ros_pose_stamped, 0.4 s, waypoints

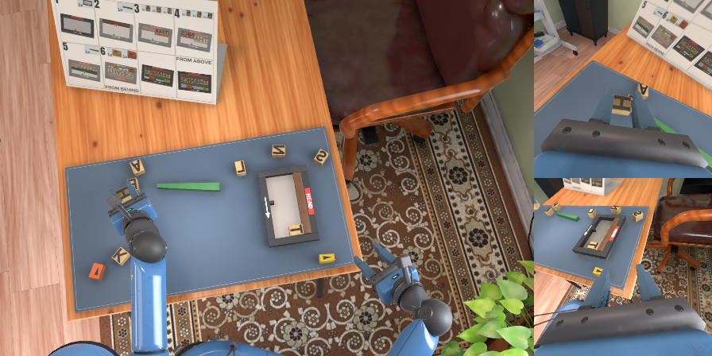R 490 -172 850, 53 63 -57, 76 -65 0, 46. L 484 441 838, 59 61 -53, 72 -70 -1, 33. Base. Camera 170 -10 2211, 31 8 -95, 27 -96 0
right_pose: {position: {x: 0.4898, y: -0.1722, z: 0.8499}, orientation: {x: -0.805, y: -0.372, z: -0.419, w: 0.195}}
right_gripper: {position: 0.0462}
left_pose: {position: {x: 0.4840, y: 0.4406, z: 0.8377}, orientation: {x: -0.806, y: -0.339, z: -0.447, w: 0.191}}
left_gripper: {position: 0.0330}
base: {forward: 0.0000, left: 0.0000, turn_left: 0.000}

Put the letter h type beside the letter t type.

right_pose: {position: {x: 0.4898, y: -0.1721, z: 0.8500}, orientation: {x: -0.805, y: -0.372, z: -0.419, w: 0.195}}
left_pose: {position: {x: 0.5064, y: 0.2965, z: 0.8442}, orientation: {x: -0.827, y: -0.281, z: -0.461, w: 0.157}}
left_gripper: {position: 0.0291}
